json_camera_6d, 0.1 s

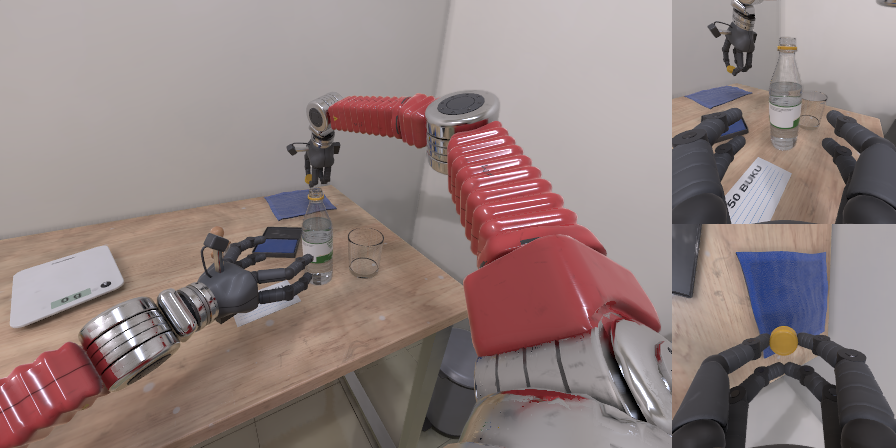R -62 -142 831, -17 51 84, -26 -85 46, 26, tips 18 -21 147, 18 21 147, -18 6 143, -18 -6 143. L -98 62 487, 53 -28 80, 84 26 -47, 94, tips 18 55 146, 18 -55 147, -18 -55 147, -18 56 147. Camera 404, 0 -88 -48
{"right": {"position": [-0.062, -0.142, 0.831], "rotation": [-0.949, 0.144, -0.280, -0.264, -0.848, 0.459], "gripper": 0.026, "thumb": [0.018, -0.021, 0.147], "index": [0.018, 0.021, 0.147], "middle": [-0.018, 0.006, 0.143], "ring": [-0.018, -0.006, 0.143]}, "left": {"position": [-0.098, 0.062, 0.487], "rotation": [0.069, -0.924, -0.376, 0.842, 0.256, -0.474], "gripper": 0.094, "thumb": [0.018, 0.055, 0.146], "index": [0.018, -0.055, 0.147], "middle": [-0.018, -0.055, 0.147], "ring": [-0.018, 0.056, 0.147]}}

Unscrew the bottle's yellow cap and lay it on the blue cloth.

{"right": {"position": [-0.067, -0.120, 0.884], "rotation": [-0.949, 0.143, -0.281, -0.250, -0.884, 0.396], "gripper": 0.010, "thumb": [0.018, -0.008, 0.143], "index": [0.019, 0.003, 0.141], "middle": [-0.018, 0.002, 0.141], "ring": [-0.018, -0.002, 0.141]}, "left": {"position": [-0.109, 0.062, 0.468], "rotation": [0.069, -0.924, -0.376, 0.840, 0.257, -0.477], "gripper": 0.095, "thumb": [0.018, 0.055, 0.147], "index": [0.018, -0.055, 0.147], "middle": [-0.018, -0.055, 0.147], "ring": [-0.018, 0.056, 0.147]}}
